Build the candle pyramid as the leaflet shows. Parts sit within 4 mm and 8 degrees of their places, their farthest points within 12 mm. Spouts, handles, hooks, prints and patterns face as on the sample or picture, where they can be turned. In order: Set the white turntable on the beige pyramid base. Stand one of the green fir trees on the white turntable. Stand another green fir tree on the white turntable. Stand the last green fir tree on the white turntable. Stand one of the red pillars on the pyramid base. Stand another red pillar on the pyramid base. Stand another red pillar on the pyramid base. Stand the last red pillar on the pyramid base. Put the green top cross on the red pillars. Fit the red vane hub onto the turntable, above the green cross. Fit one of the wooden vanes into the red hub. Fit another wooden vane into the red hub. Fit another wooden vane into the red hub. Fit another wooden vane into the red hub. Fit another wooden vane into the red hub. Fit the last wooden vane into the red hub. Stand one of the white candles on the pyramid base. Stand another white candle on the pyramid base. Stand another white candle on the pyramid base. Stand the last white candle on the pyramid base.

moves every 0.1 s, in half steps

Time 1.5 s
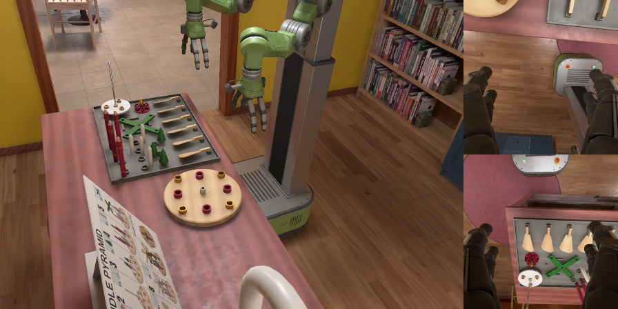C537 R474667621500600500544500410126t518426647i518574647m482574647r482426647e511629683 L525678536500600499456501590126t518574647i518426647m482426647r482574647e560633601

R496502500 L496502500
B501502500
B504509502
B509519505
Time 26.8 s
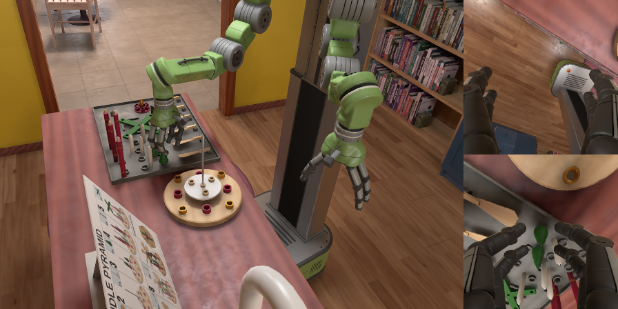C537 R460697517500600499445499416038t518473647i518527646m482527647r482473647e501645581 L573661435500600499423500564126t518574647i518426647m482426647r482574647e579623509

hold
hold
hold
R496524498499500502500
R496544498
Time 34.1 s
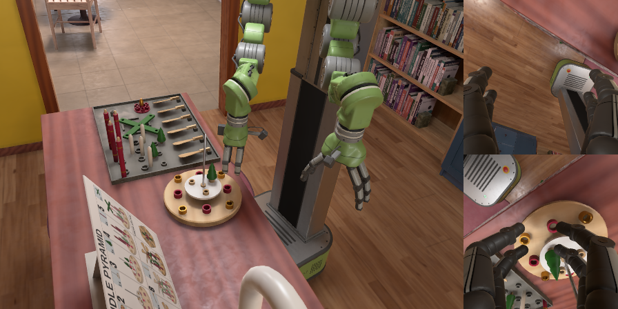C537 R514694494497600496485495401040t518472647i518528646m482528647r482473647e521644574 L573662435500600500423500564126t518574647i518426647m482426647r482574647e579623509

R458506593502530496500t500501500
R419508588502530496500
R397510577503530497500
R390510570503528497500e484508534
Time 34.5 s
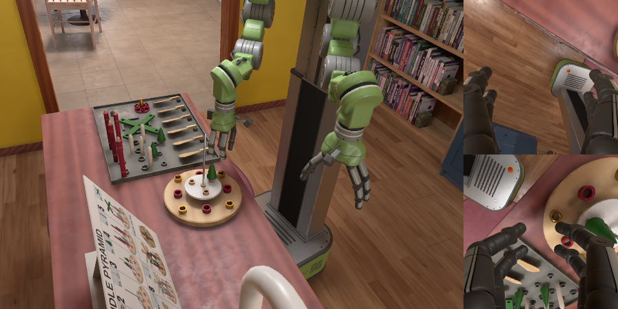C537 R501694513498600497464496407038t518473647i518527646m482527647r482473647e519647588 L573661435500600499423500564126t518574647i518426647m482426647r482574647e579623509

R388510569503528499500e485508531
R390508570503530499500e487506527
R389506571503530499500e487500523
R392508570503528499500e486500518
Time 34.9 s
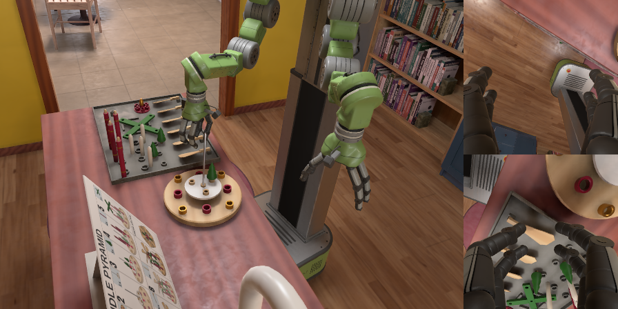C537 R480695528499600498445498416038t518473647i518527646m482527647r482473647e515649595 L573661435500600499423500564126t518574647i518426647m482426647r482574647e579623509

R395508567502528501500e486500514
R404510560502526501500e485498509
R416508552502522501500e486498507
R431506543502516501500e490498504
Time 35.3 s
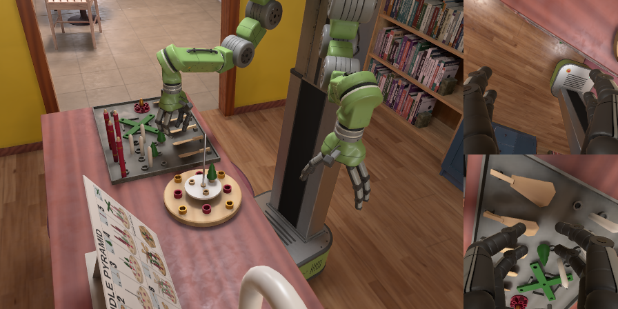C537 R461696541500600499431499428038t518473647i518527646m482527647r482473647e510649597 L573661435500600499423500564126t518574647i518426647m482426647r482574647e579623509

R443506533502514501500e492498503
R458506524502510501500e497496503
R472506517502506501500e503498503
R484506508500504500500e507502503 Le507500492
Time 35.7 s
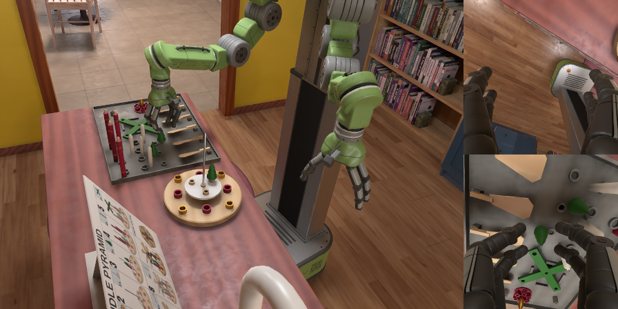C537 R453696547500600500426500433038t518473647i518527646m482527647r482473647e506648597 L573661435500600499423500564126t518574647i518426647m482426647r482574647e579623509

R492506503
hold
hold
hold
hold
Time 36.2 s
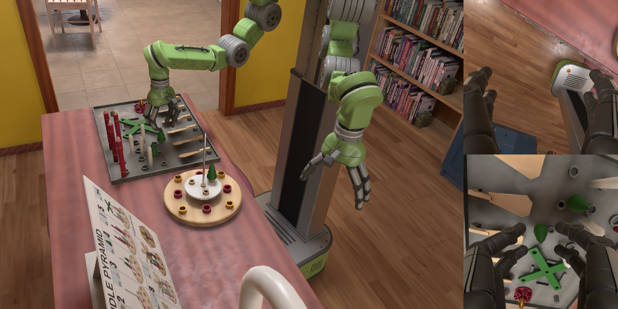C537 R452696547500600499425499434038t518473647i518527646m482527647r482473647e506649597 L573661435500600499423500564126t518574647i518426647m482426647r482574647e579623509

hold
R496506498
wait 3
R496526500502500501500
R496548498
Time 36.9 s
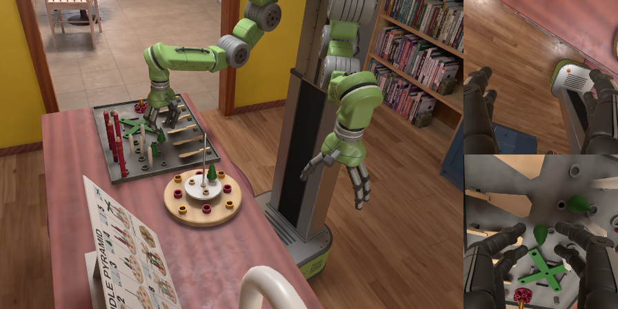C537 R452698547500600500425500434038t518473647i518527646m482527647r482473647e506649597 L573661435500600499423500564126t518574647i518426647m482426647r482574647e579623509

R496562498503500499500
R496560500
R496550500
R496534500499500502500
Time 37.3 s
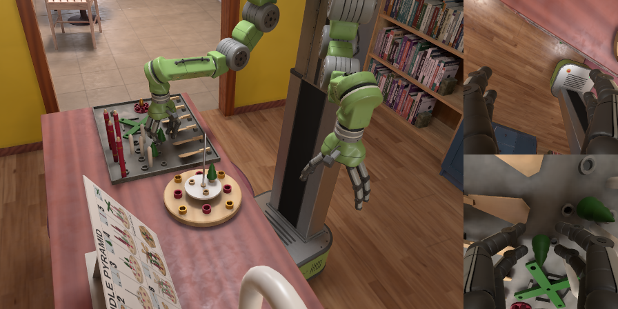C537 R452709547500600501425501434038t518473647i518527646m482527647r482473647e506652597 L573661435500600499423500564126t518574647i518426647m482426647r482574647e579623509

R496520500
R497510501
hold
hold
Rm500490500r500510500
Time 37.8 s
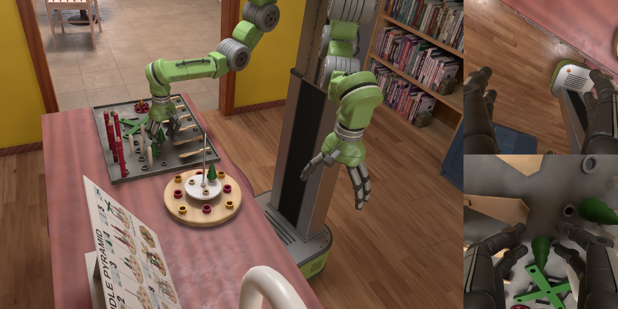C537 R452711547499600501425500434038t518473647i518527646m482527647r482473647e507652598 L573661435500600499423500564126t518574647i518426647m482426647r482574647e579623509

Rm500492501r500508501
Rm500492501r500509500
Rm500491500r500510499
Rm500491500r500510499
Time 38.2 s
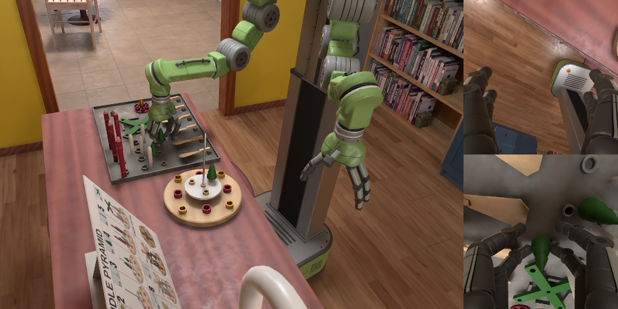C537 R452710547499600501425500434038t518473647i518527646m482520648r482480648e507652598 L573661435500600499423500564126t518574647i518426647m482426647r482574647e579623509

Rm500490499r500511499
Rm500489498r500511498
Rr500512497
hold
hold
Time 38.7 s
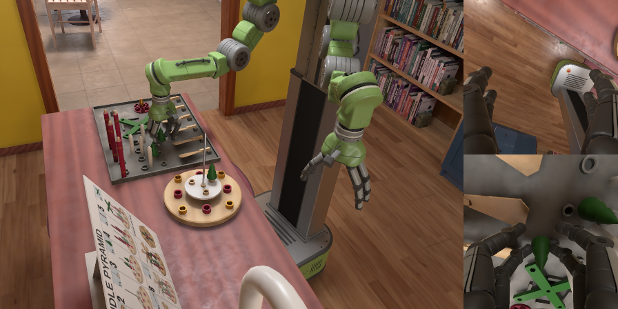C537 R452710547499600501425500434038t518473647i518527646m482520649r482481649e507652598 L573661435500600499423500564126t518574647i518426647m482426647r482574647e579623509

R496488498
R497466497
R510448487500500500500
R529444475502498501500
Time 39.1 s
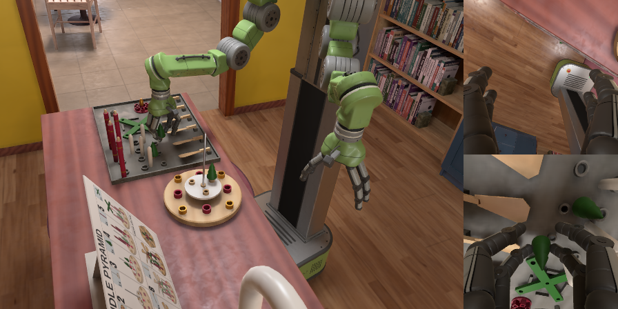C537 R453703546499600501425500434038t518473647i518527646m482520650r482481649e507651597 L573661435500600499423500564126t518574647i518426647m482426647r482574647e579623509

R559454455502496501500
R581468440500494500500
R593478430501492498500
R595484426501492498500
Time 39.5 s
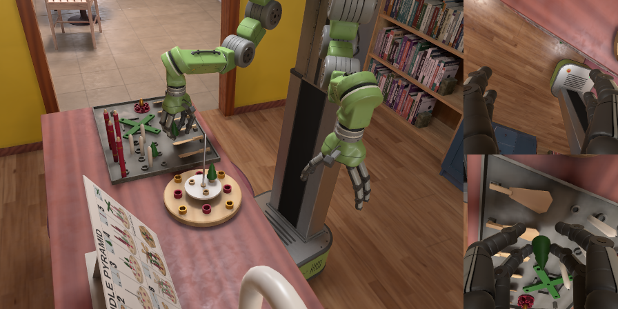C537 R468695534498600501428499431038t518473647i518527646m482520650r482481649e511647595 L573661435500600499423500564126t518574647i518426647m482426647r482574647e579623509

R594488424498492499500
R594488424498490499500
R591486420498490499500
R588486415498490499500
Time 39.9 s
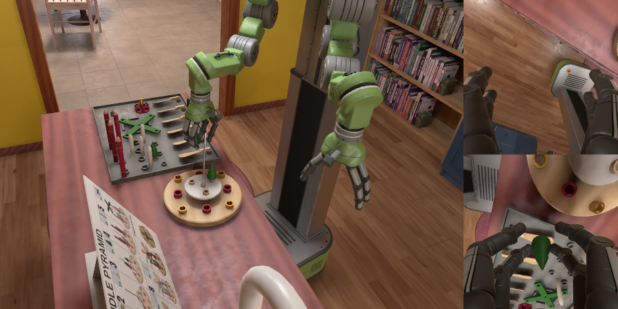C537 R488691518497600501433499426038t518473647i518527646m482520650r482481649e515644588 L573661435500600499423500564126t518574647i518426647m482426647r482574647e579623509

R584486411498490499500
R579488407498488499500
R570490401498488499500
R560492395498488499500
